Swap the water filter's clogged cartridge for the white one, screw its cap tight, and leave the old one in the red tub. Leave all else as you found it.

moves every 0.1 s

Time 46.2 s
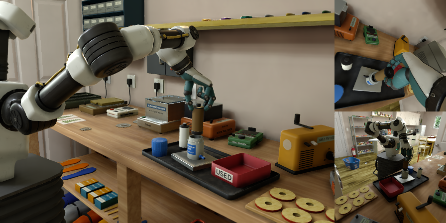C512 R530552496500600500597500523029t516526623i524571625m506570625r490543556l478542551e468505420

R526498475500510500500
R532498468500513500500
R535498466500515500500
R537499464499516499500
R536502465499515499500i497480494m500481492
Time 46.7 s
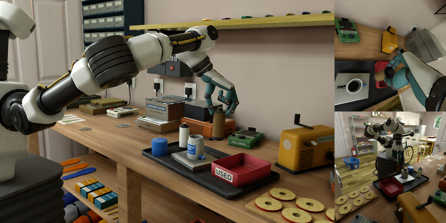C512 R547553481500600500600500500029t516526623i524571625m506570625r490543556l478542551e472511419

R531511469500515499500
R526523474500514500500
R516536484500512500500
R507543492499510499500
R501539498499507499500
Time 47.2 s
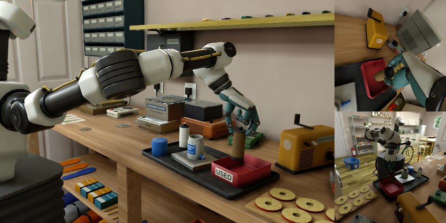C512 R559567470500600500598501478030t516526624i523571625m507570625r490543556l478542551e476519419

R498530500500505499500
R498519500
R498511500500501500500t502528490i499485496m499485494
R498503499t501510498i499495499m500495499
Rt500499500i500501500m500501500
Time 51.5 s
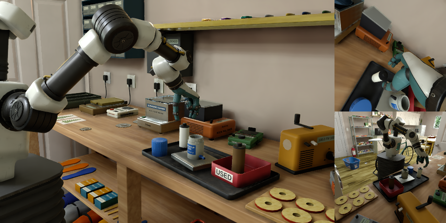C512 R521569531500600500582500557058t515510624i523583625m507583625r490540566l479539560e469492450

hold
hold
R498503500t500506500i500495500m500495500
R498509500
R499516500i500495500m500495500
R499520501t500505500i500498500m500498500
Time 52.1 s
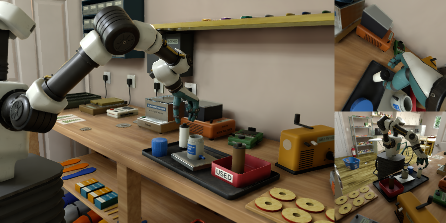C512 R521572531500600500582500557048t515515624i523578625m506579625r490540566l479539560e470493451

R499518501t501516498i500493499m500493498r500500498l500501498
R499512501t500504500i500497500m500497500r499500500l501500500
R498506500t501514497i499491499m500492498r500500498l500500498
Rt502526492i499485497m499485496r500500497l500500497
Rt504535486i498480495m499481494l501500497
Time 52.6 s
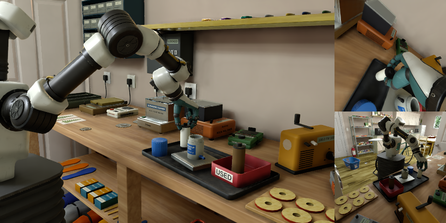C512 R521579532500600500582500557031t515526623i523572625m506572624r490540564l478539557e471495453

R499499500r500500497l501501498
Rt504536485i498480494m500481493r500500497l501501498
Rl500501498
Rr500500497l500500498
R498496499500501500500r500501497l500500498
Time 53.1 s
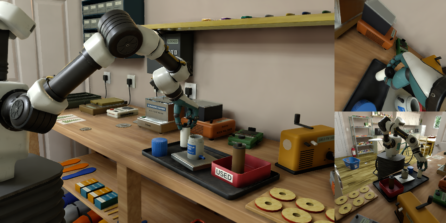C512 R521579532500600500582500557029t516526623i524571625m507571624r490540559l479540554e471495453

R498490499
R498478500500503500500
R499464500500504500500r500501499l500501499
R499454498500506500500
R499451494500507500500
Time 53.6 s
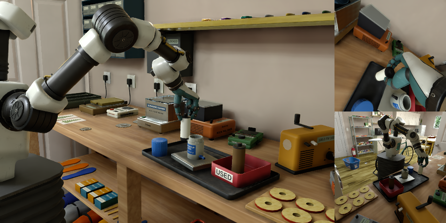C512 R521567531500600500585500552029t516526623i524571625m507571624r490542557l478541552e467491451

R502457483500509500500r499501499l500501499
R506467469500510500500
R509479456500511500500
R510489449500511500500
R510496449499510500500
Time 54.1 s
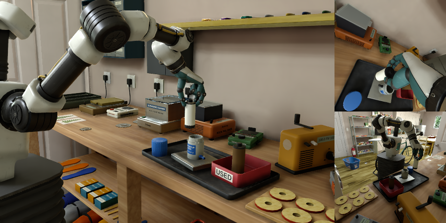C512 R525553515500600501593500537029t516526623i524571625m507571624r490543556l478542551e465492436

R509499452499509500500
R507500462499508500500
R504500475499505500500
R502499487499503499500
R500498494
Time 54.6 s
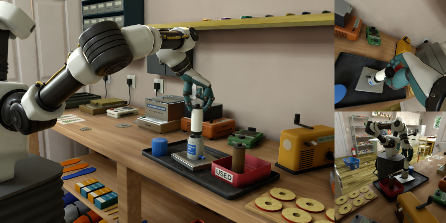C512 R529554498500600501597500526029t516526623i524571625m507571624r490543556l478542551e468504421

hold
hold
hold
R497502499
R496506499
R496509499
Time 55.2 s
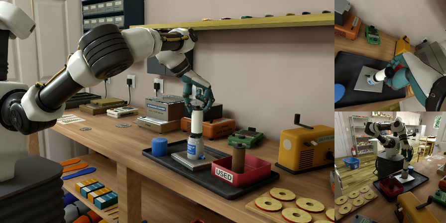C512 R528555498500600500597500525029t516526623i524571625m507571624r490543556l478542551e469506419

R497510499
R498515500
R498523500
R499530500
R499532500
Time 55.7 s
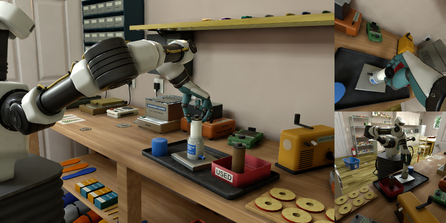C512 R528565497500600500597499525029t516526623i524571625m507571624r490543556l478542551e472513417

R499527500
R498520500
R498514500
R498510500
R499509500
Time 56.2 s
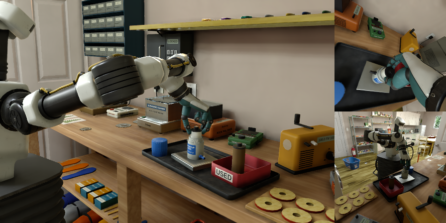C512 R528573497501600501597499525029t516527623i524571625m507571624r490543556l478542551e475521416

R499509500
hold
hold
R499504500t502519495i499490498m499490498
R499500500t500501500i500499500m500499500
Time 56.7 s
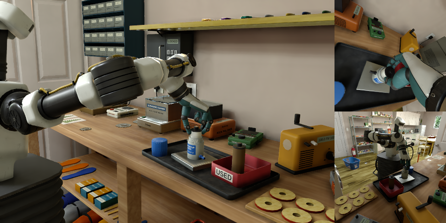C512 R528573497501600501597499526030t516527623i524571625m507572624r490543556l478542551e475521416

R499499501t500498500i500502500m500502500
Rt500497500i500504500m500504500
R498499500
Rt500498500m500502500
Ri500499500m500498500
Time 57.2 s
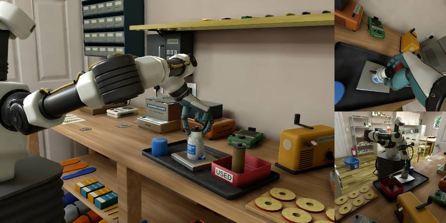C512 R528573497500600500597500525037t516523623i524575625m507575624r490543556l478542551e475520416

R498494501t499485500i500510500m500510500r500500503l501498502
R498489501500499500500t499479501i499517501m500517501r500499504l500499503
R498482500500498500500r500498507l501498506
R498474501500497500500i499509500r500499504l500499503
R491473505500495500500m500503500r500501504l501498503
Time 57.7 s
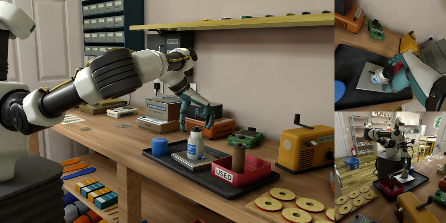C512 R528567497500600500596500528074t515502624i524592626m507592625r490541562l478540556e473516417

R480479511500494500500r500500502l501499503
R468488518500492500500t500499500r500500502
R460494524500491500500
R455499527500490500500r500499501
R453501528500489500500
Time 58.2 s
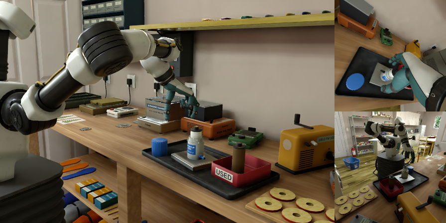C512 R513562507500600499591500541077t515500624i523593626m507593625r490541565l479539559e467502421

R457507525501490500500r500499501
R465518521501491501500
R476530514501492501500
R487537508500493500500l500500501
R493534503500495500500
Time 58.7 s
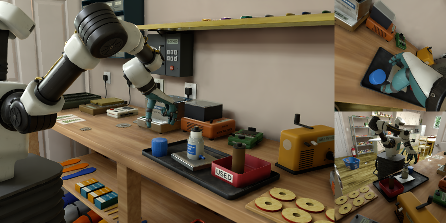C512 R498573516500600500584500554077t515500624i523593626m507593625r490540566l479539559e465494430

R496524501500497500500
R498512500
R498504500
hold
R499499500
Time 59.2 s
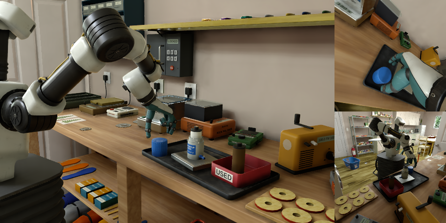C512 R497581516500600500582500557077t515500624i523593626m507593625r490540566l479539560e468496432

hold
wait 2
R498503500t500505500i500496500m500495500
R498509500
R498517500t500505500i500496500
R499521500t500510500i500496500m500496500r500500499l500501499
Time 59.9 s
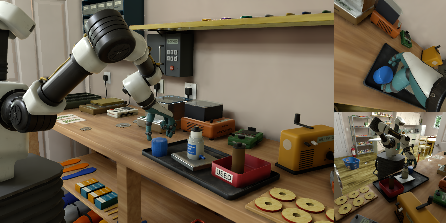C512 R497585516500600500582500557068t515505624i523589626m507588625r490540566l479539560e469497434

R499518500t500501500i501500500m500499500r500501500l500501500
R499512500t500510500i500495500m500494499r500500499l500501499
R498506500t500503500m500495500r500500501l501500500
R498502500t500504500i500490500m500495500
Rt500503500i500495500m500499501
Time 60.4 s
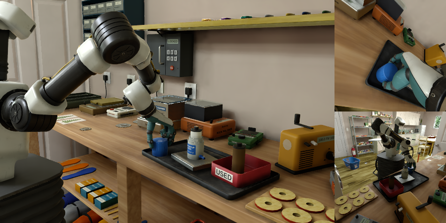C512 R497591516500600500582500557055t515513624i524583626m507582625r490540566l479539559e471498437

Rt500502500i500499500m500499500
Rt501519497i499493499m499492498r500500498l500500499
Rt503535492i498485498m499484496r500500497l500500497
Rt504542487i498479496m499480494
Rt504540487r500500497l501500497
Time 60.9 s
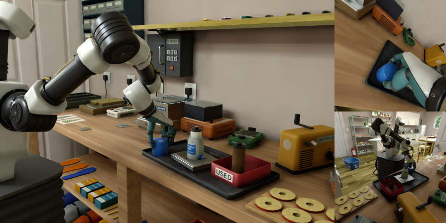C512 R497591516500600500582500557049t515516624i524581625m505581625r490540563l479539557e471498437

Rt504540487i498477496m500478494r500500497
R498491500500501500500t503537489i498479496m500480495l501501498
R498482500500502500500t502532491i498482497m501483496r500500497l500500498
R499466501501505500500t502526494i499485498m501486497l500500498
R499454500500507500500t501519496i499489499m501490498r500501497l500500498
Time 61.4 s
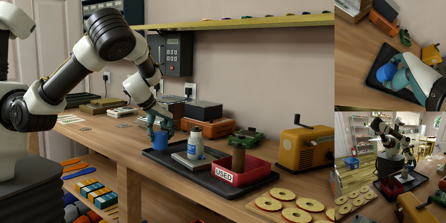C512 R497582516500600500585500553050t515515625i524581625m506580625r490540559l479540553e468496435

R502444498500510500500t501515498i499491499m500492499r500501497l500501498
R507443495500512500500t500512498i499493499m500493499
R518448489500514500500t500514498r500501498l500501499
R530458482500516500500t501521496i498490499m500490498l500501499
R540475476500516500500t502530493i498485498m500486497r500502499
